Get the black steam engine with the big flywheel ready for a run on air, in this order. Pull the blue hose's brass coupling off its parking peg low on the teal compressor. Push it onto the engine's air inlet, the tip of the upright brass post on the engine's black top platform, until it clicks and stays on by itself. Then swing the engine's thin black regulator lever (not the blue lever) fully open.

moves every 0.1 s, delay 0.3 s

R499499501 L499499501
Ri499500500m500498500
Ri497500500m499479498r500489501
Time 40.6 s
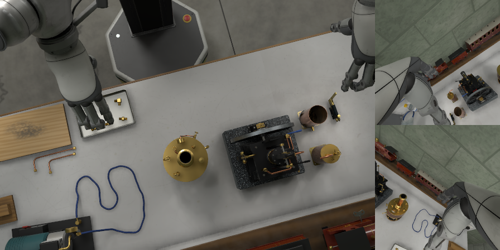C583 R457682289500600500524500403104t509490633i525612635m507613635r489613631e372668320 L577680305500600500476500597104t509510633i525388635m507387635r489387631e606682393

Ri494500500m498453484r499455493
Ri493500499m500442458r499437468
Rm501459454r500447443
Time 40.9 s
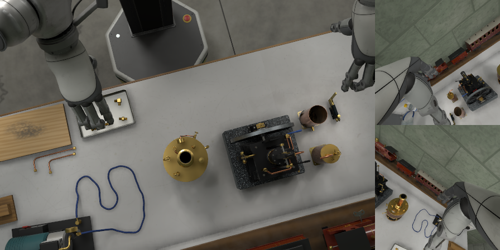C583 R457682289500600500524500403103t509490633i524612635m506607635r489611632e372668320 L578680305500600500476500597104t509510633i525388635m507387635r489387631e606682393

Rm502483467r500476450
Rr501495477
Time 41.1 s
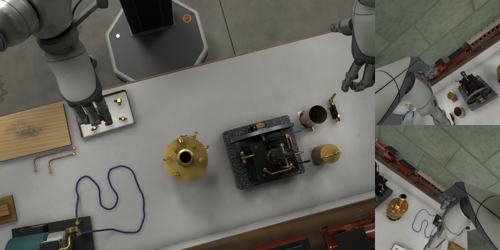C583 R457682289500600500524500403082t509490633i519612635m505564617r488567622e372668320 L578680305500600500476500597104t509510633i525388635m507387635r489387631e606682393

Rm500499493r502499493
Rm500500495r501500497
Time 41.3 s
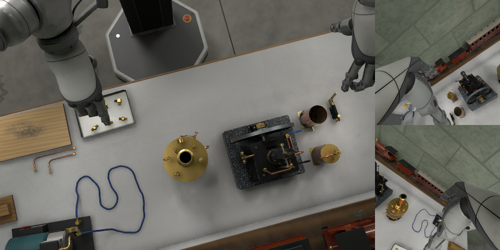C583 R457682289500600500524500403074t509490633i517612634m506548588r488543580e372668320 L578680305500600500476500597104t509510633i525388635m507387635r489387631e606682393

hold
hold
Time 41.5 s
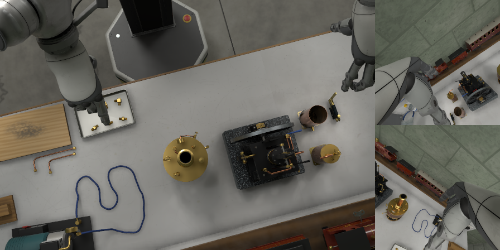C583 R457682289500600500524500403074t509490633i517612634m507547584r489543575e372668320 L578680305500600500476500597104t509510633i525388635m507387635r489387631e606682393

hold
Li500499500
